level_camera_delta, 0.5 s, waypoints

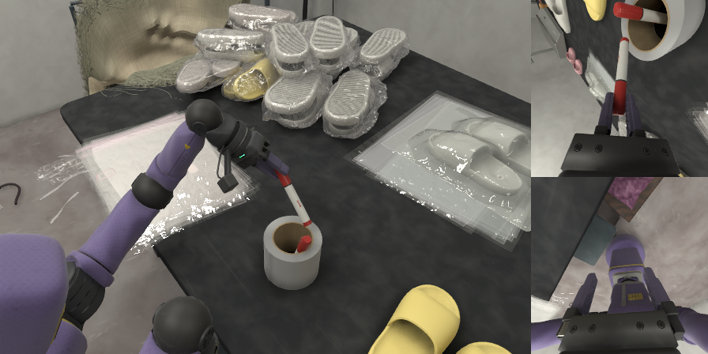R -95 609 220, 0 100 0, -13 0 -99, 68. L 19 543 593, 74 67 -6, -62 71 33, 17. Camera 744, -1 69 73, 100 1 0

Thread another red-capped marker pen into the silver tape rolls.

R500500500500500500500 L490465440577542499483
